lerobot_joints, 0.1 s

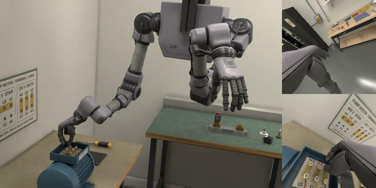R joints -3 9 89 -28 -87 94, 371 -441 227, 0 0 -100, -3 -100 0, 13, tips 15 33 124, 22 61 125, 5 61 125, -11 40 66, -27 38 59. L joints 42 -13 102 -36 -110 20, 564 263 599, 0 0 -100, -80 -61 0, 96, tips 15 12 123, 26 -105 124, 5 -106 125, -16 -106 122, -40 -102 103. Torso joints 719. Base. Camera 1638 436 883, -89 -37 -26, -40 91 7
{"right_j1.pos": -3.4, "right_j2.pos": 9.5, "right_j3.pos": 88.5, "right_j4.pos": -27.5, "right_j5.pos": -86.8, "right_j6.pos": 94.2, "right_grip.pos": 14, "right_thumb_x.pos": 15.2, "right_thumb_y.pos": 32.7, "right_thumb_z.pos": 124.5, "right_index_x.pos": 21.7, "right_index_y.pos": 60.9, "right_index_z.pos": 125.0, "right_middle_x.pos": 5.0, "right_middle_y.pos": 60.8, "right_middle_z.pos": 125.2, "right_ring_x.pos": -11.3, "right_ring_y.pos": 40.2, "right_ring_z.pos": 66.0, "right_little_x.pos": -27.1, "right_little_y.pos": 37.8, "right_little_z.pos": 59.5, "left_j1.pos": 41.7, "left_j2.pos": -12.8, "left_j3.pos": 101.9, "left_j4.pos": -36.3, "left_j5.pos": -109.7, "left_j6.pos": 20.2, "left_grip.pos": 100, "left_thumb_x.pos": 15.0, "left_thumb_y.pos": 12.0, "left_thumb_z.pos": 123.1, "left_index_x.pos": 25.9, "left_index_y.pos": -105.4, "left_index_z.pos": 124.4, "left_middle_x.pos": 5.0, "left_middle_y.pos": -106.2, "left_middle_z.pos": 125.3, "left_ring_x.pos": -16.1, "left_ring_y.pos": -106.3, "left_ring_z.pos": 121.7, "left_little_x.pos": -39.7, "left_little_y.pos": -102.0, "left_little_z.pos": 103.2, "t1.pos": 719.0, "forward.pos": 0.0, "left.pos": 0.0, "turn_left.pos": 0.0}

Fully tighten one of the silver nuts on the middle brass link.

{"right_j1.pos": -4.2, "right_j2.pos": 10.2, "right_j3.pos": 89.3, "right_j4.pos": -26.8, "right_j5.pos": -86.9, "right_j6.pos": 94.3, "right_grip.pos": 14, "right_thumb_x.pos": 15.2, "right_thumb_y.pos": 32.5, "right_thumb_z.pos": 124.5, "right_index_x.pos": 22.1, "right_index_y.pos": 61.0, "right_index_z.pos": 125.0, "right_middle_x.pos": 5.0, "right_middle_y.pos": 60.3, "right_middle_z.pos": 125.2, "right_ring_x.pos": -11.6, "right_ring_y.pos": 40.2, "right_ring_z.pos": 65.5, "right_little_x.pos": -27.3, "right_little_y.pos": 38.2, "right_little_z.pos": 59.2, "left_j1.pos": 41.8, "left_j2.pos": -12.8, "left_j3.pos": 101.9, "left_j4.pos": -36.3, "left_j5.pos": -109.7, "left_j6.pos": 20.2, "left_grip.pos": 100, "left_thumb_x.pos": 15.0, "left_thumb_y.pos": 11.9, "left_thumb_z.pos": 123.1, "left_index_x.pos": 25.9, "left_index_y.pos": -105.4, "left_index_z.pos": 124.4, "left_middle_x.pos": 5.0, "left_middle_y.pos": -106.2, "left_middle_z.pos": 125.3, "left_ring_x.pos": -16.1, "left_ring_y.pos": -106.3, "left_ring_z.pos": 121.7, "left_little_x.pos": -39.7, "left_little_y.pos": -102.0, "left_little_z.pos": 103.2, "t1.pos": 719.0, "forward.pos": -0.1, "left.pos": 0.0, "turn_left.pos": 0.0}
